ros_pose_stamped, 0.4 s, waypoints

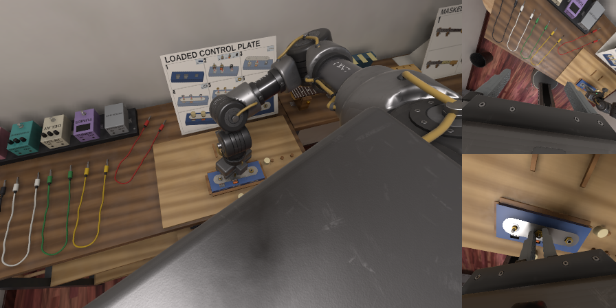R 357 -231 57, 0 0 -100, 14 -99 0, 14. L 576 261 500, 0 0 -100, 0 -100 0, 110. Head -36 60. Camera 104 -39 748, 40 -29 -87, -58 -81 0
right_pose: {position: {x: 0.3574, y: -0.2312, z: 0.0570}, orientation: {x: 0.998, y: 0.070, z: 0.001, w: 0.002}}
right_gripper: {position: 0.0143}
left_pose: {position: {x: 0.5764, y: 0.2609, z: 0.4996}, orientation: {x: 1.000, y: 0.000, z: 0.000, w: 0.000}}
left_gripper: {position: 0.1100}
head: {pan: -0.621, tilt: 1.051}

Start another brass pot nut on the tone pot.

right_pose: {position: {x: 0.3575, y: -0.2313, z: 0.0550}, orientation: {x: 0.997, y: 0.075, z: -0.001, w: 0.001}}
right_gripper: {position: 0.0293}
left_pose: {position: {x: 0.5762, y: 0.2609, z: 0.4991}, orientation: {x: 1.000, y: 0.000, z: 0.000, w: 0.000}}
head: {pan: -0.612, tilt: 1.051}
